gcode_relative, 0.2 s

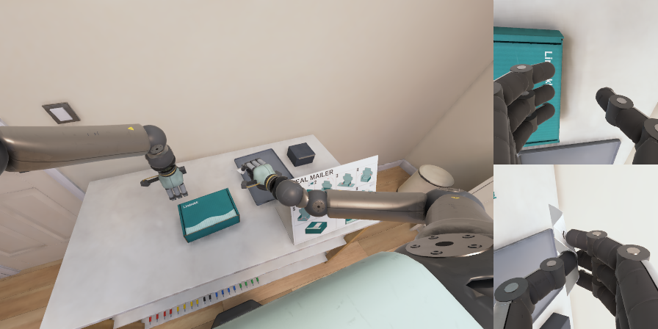R 574 -200 1063, 89 20 -41, 42 -4 90, 0, tips 0 -8 144, 23 1 145, 0 6 147, -23 4 145. L 632 86 992, 21 2 -98, 97 6 21, 39, tips 0 29 145, 23 -28 146, 0 -28 146, -23 -28 147. Base. Head -20 47. Camera 130 -29 1597, 64 -23 -73, -34 -94 0

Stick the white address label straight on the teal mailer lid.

T1 G91 G1 X0.0 Y-0.7 Z-0.2
T2 G91 G1 X0.0 Y-0.6 Z0.0 A0.0 B0.0 C0.0 S39.6
M100 (base) -0.1 -0.3 0.0
